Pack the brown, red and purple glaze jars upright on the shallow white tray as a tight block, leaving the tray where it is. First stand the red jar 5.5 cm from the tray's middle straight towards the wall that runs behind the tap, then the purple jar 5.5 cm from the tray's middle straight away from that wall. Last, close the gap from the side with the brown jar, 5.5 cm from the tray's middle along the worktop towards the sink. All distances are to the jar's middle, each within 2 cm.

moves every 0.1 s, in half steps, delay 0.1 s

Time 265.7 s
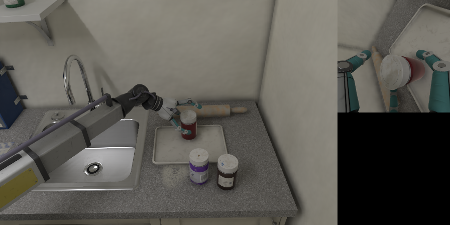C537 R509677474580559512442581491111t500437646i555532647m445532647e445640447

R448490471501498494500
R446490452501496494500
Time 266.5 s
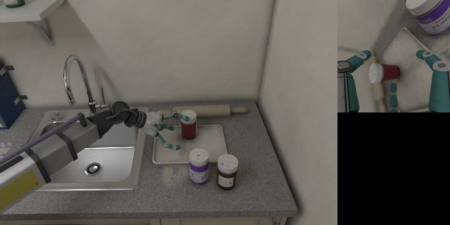C537 R497673447583553516448585490111t500437646i555532647m445532647e429640418

R507496398499496497500
R508496401499496497500
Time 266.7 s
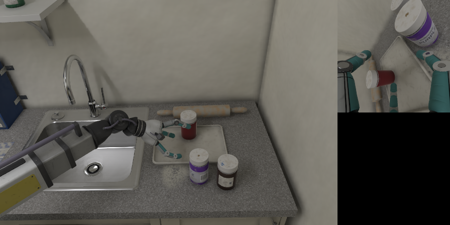C537 R497673435584552516449585490111t500437646i555532647m445532647e428640407

R511496413501496498500
R509496430
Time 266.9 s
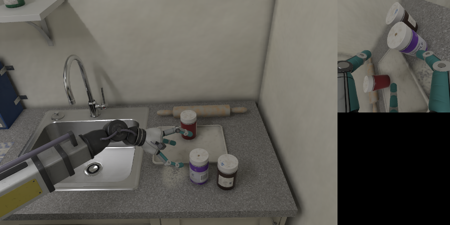C537 R498672424584552518449586489111t500437646i555532647m445532647e428640397

R509498448501498498500
R507498465
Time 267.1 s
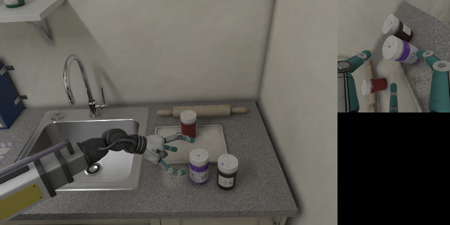C537 R499672418584551519450586489111t500437646i555532647m445532647e428640389

R505498482498500499500
R500500496
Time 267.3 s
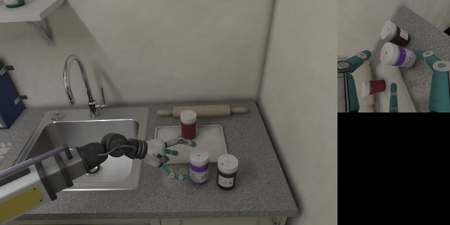C537 R500672412584551520450586489111t500437646i555532647m445532647e429640385

hold
hold
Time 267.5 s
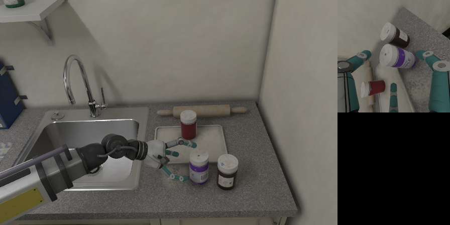C537 R500672412584551520451586488111t500437646i555532647m445532647e429640385

R514502503499500502500
R529506506500500504500
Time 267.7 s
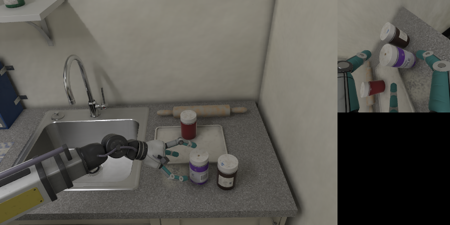C537 R500672412584551520451586488111t500437646i555532647m445532647e429640385

R542510510499500506500
R548510511499500506500
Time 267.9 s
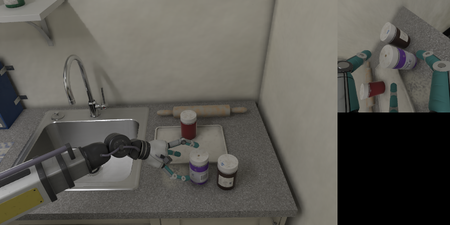C537 R503672412583552520449585488111t500437646i555532647m445532647e432640386

R546510510499500506500
R538508509
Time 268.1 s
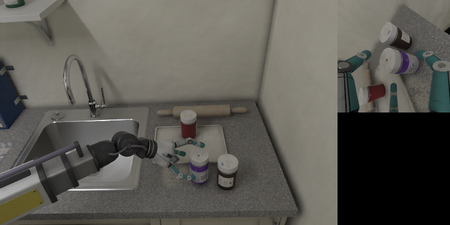C537 R508674414582554519447584488111t500437646i555532647m445532647e438640388

R529506506498500504500
R521504504
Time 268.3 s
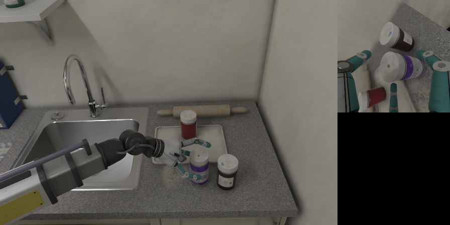C537 R513675415581556519446583487111t500437646i555532647m445532647e442640389

R510502503
hold
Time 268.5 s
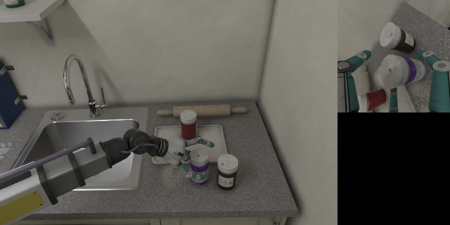C537 R515675415580556519445583487111t500437646i555532647m445532647e445640390

R500500500
hold
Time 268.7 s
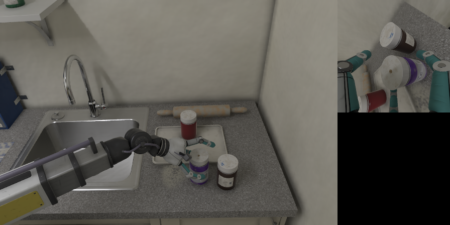C537 R515675416580557519445582487111t500437646i555532647m445532647e445640390

Ri492496500m508496500
Ri485492501m515492501
Ri485492500m515492500
